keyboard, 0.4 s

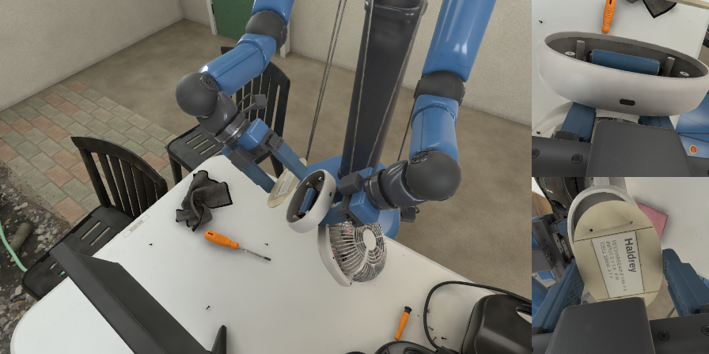R 7 484 424, 65 70 -29, -65 71 27, 85. L 84 540 388, -66 71 26, 38 1 93, 43. Camera 754, -4 75 66, 100 6 0

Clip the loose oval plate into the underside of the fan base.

R> d28 f13 s14 x5 L> x1
